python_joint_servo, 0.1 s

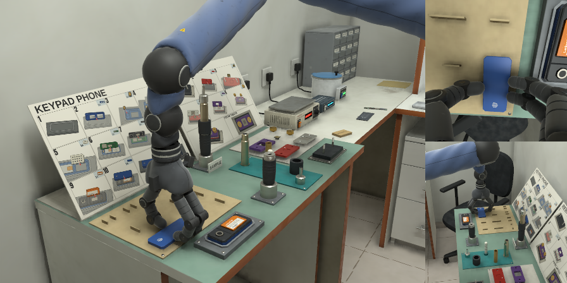R joints 108 18 -119 108 -63 9 9, 697 -5 9, 0 -1 -100, -98 19 0, 39, tips 0 -32 160, 15 30 161, -15 30 160. Torso joints 566. Camera 268 654 508, 41 -84 -35, -90 -43 -3
arm.servo_j([1.882, 0.307, -2.083, 1.878, -1.104, 0.159, 0.156])
arm.gripper.move(0.039)
arm.move_thumb(0.000, -0.032, 0.160)
arm.move_index(0.015, 0.030, 0.161)
arm.move_middle(-0.015, 0.030, 0.160)
torso.move(0.566)

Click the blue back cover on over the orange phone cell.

arm.servo_j([1.890, 0.308, -2.077, 1.880, -1.109, 0.168, 0.157])
arm.gripper.move(0.024)
arm.move_thumb(0.000, -0.013, 0.150)
arm.move_index(0.015, 0.014, 0.154)
arm.move_middle(-0.015, 0.015, 0.154)
